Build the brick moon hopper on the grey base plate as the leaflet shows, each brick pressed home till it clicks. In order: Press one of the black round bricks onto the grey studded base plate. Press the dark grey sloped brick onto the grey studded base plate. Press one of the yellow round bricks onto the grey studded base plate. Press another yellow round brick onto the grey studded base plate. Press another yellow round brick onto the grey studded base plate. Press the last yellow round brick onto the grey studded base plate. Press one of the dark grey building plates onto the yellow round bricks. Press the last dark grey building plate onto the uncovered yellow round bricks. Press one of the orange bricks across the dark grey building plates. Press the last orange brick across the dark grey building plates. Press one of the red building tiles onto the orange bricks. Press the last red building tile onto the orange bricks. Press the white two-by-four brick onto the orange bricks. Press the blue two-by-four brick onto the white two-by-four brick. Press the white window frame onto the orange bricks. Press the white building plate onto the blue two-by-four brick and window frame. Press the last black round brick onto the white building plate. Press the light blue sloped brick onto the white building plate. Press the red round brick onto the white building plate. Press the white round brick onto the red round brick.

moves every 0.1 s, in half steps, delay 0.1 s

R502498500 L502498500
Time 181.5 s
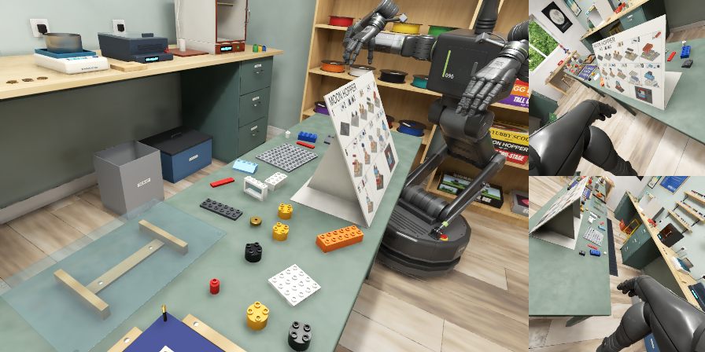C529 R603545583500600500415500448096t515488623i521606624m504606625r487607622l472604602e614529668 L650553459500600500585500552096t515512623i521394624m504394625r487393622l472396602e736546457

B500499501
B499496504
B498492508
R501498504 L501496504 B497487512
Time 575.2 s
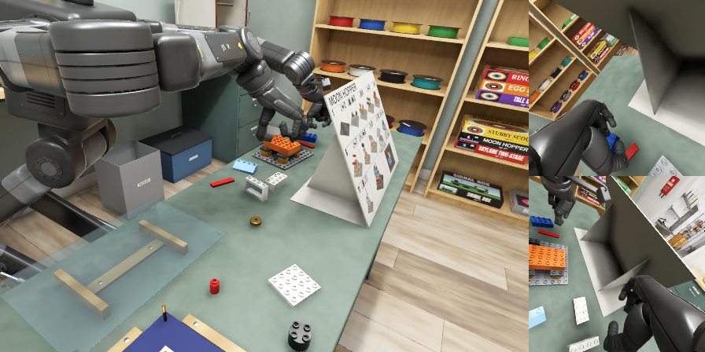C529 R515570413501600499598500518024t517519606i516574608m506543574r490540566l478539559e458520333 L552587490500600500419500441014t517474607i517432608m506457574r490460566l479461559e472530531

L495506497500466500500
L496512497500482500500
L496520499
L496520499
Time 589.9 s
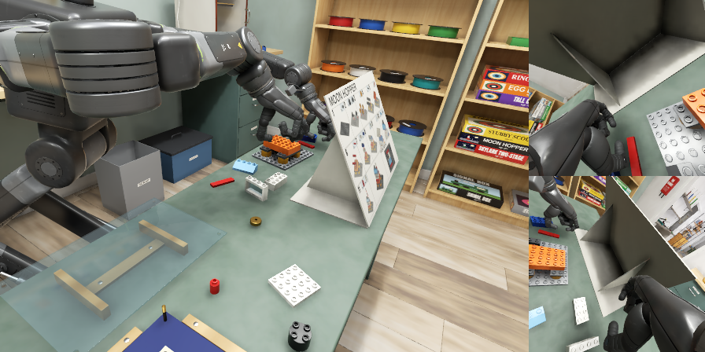C529 R515570413501600499598500518024t517519606i516574608m506543574r490540566l478539559e457520333 L553598490500600500411500545014t517474606i517432608m506457574r490460565l479461560e465536543

L496474499500494500500
L496456497500486500500
L496450497500472500500
L495462497500458500500
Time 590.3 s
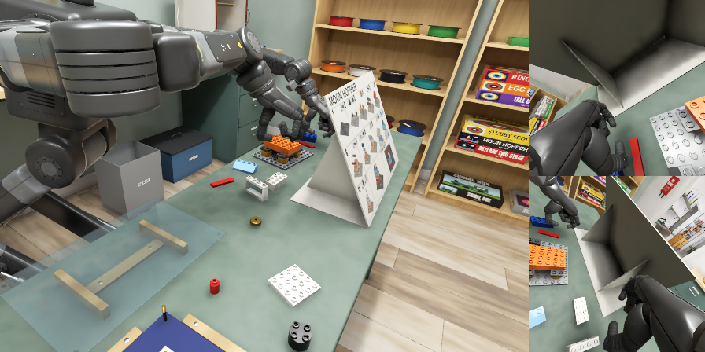C529 R515570413501600499598500518024t517519606i516574608m506543574r490540566l478539559e457520333 L553593490500600500409500541014t517474606i517432608m506456574r490460566l479461560e465534544

L495478497502444500500e511480484
L495490497502436500500e517484475
L495498497500434500500e520492469
L495500497500432500500
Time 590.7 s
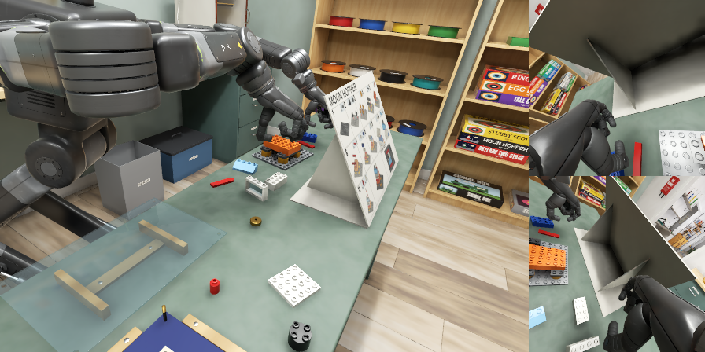C529 R515570413501600499598500518024t517519606i516574608m506543574r490540566l478539559e457520333 L552587490500600500400500507014t517474606i517432608m506456574r490460566l479461560e466529542

L495502497500432500500
L496500497500432500500
L496500497500434500500
L496500497502436500500e526502442
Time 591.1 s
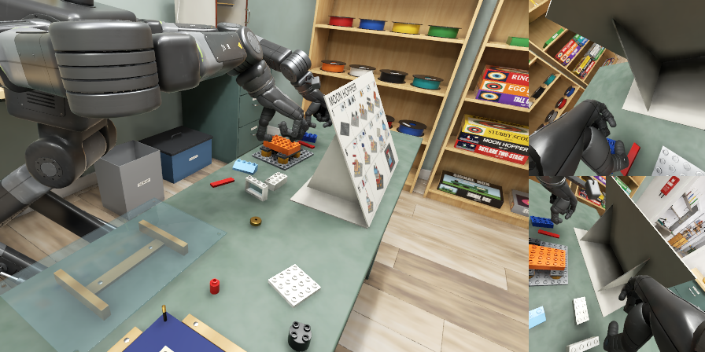C529 R515570413501600499598500518024t517519606i516574608m506543574r490540566l478539559e458520333 L552587490500600500408500461014t517474606i517432608m506456574r490460566l479461560e470528535

L495502497502446500500
L496502497500458500500
L496508499500474500500
L496518499500488500500
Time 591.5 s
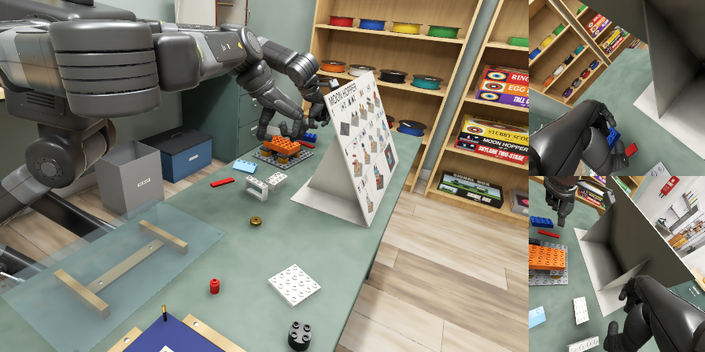C529 R515570413501600499598499518024t517519606i516574608m506543574r490540566l478539559e458520333 L552587490500600500429500429014t517474606i517432608m506456574r490460566l479461560e475528526

L496522499
L496518499
L496510497
hold
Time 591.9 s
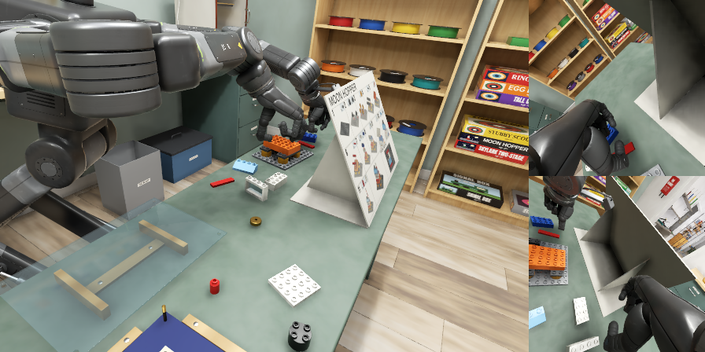C529 R515570413501600499598500518024t517519606i516574608m506543574r490540566l478539559e458520333 L552591490500600500433500425014t517474606i517432608m506456574r490460566l479461560e475530524

hold
hold
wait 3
L498492500t500495500i501505500
L496482499500502500500
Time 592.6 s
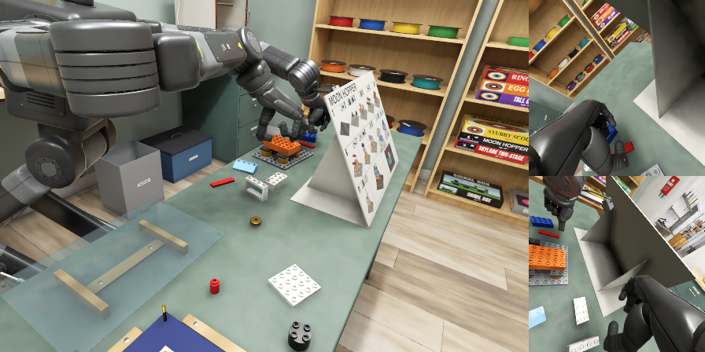C529 R515570413501600499598500518024t517519606i516574608m506543574r490540566l478539559e458520333 L552591490500600500433500426014t517474606i517432608m506456574r490460566l479461560e475531524

L496464499500510500500i500505500
L492452500500520500500i500505500
L489456502500536500500t500499500i500505500e484478538
L487468504500550500500t500498500i501505500e478484551
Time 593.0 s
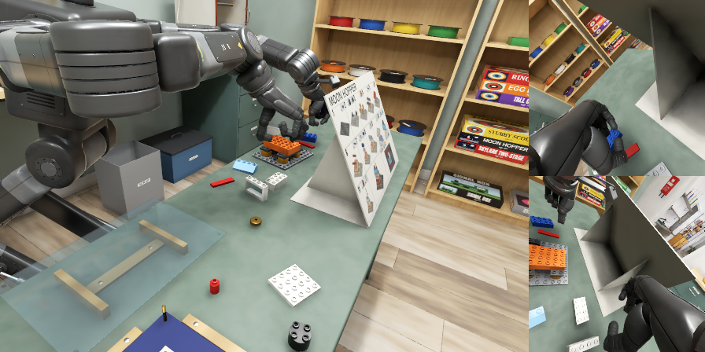C529 R515570413501600499598500518024t517519606i516574608m506543574r490540566l478539559e458520333 L551584490500600500426500432006t517469606i518439608m506456574r490460566l479461560e474528527

L485484503500560500500t500497500i501505500e473494556
L485494505500566500500t500496500i501505500
L485500505500568500500i500505500
L483502505500568500500t500497500i500505500
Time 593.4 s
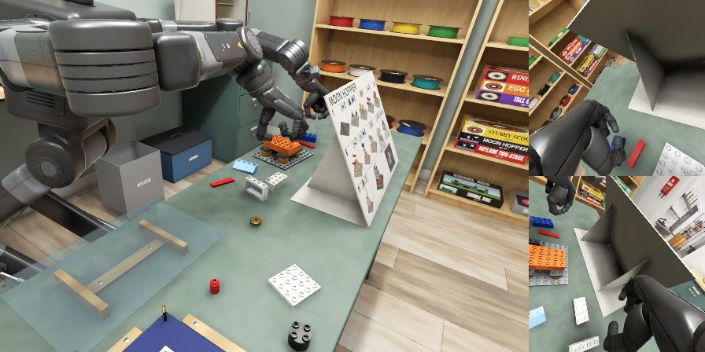C529 R515570413501600499598499518024t517519606i516574608m506543574r490540566l478539559e457520333 L549580492500600500405500469000t518465606i519445608m506456574r490460566l479461560e469525538

L483502503500568500500t500497500
L485500505500568500500t500497500e472510539
L485502505500564500500t500496500e478510528
L485502505500560500500t500496500e484512521
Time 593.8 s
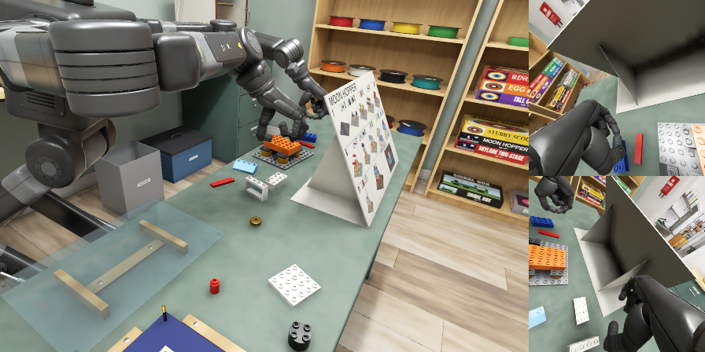C529 R515570413501600499598500518024t517519606i516574608m506543574r490540566l478539559e458520333 L546581493500600500401500515000t518462607i519449608m506456574r490460566l479461560e462526548

L487512502498548500500t500495499
L490530500500532500500t501498498i501503498m500500499r500500499l500500499
L494548501500516500500m500500497r500500498l500500498
L494556499500508500500r500500497l500500497
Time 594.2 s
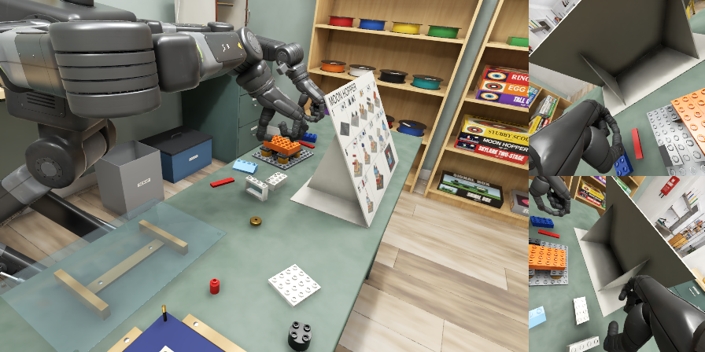C529 R515570413501600499598500518024t517519606i516574608m506543574r490540566l478539559e458520333 L545584494500600500410500543000t518460607i519448608m506456573r490460565l479461559e459529551

L494550499500502500500t500498499m500500497r500500497
L496532497m500500497l500500498
Lr499499498l500499498
hold
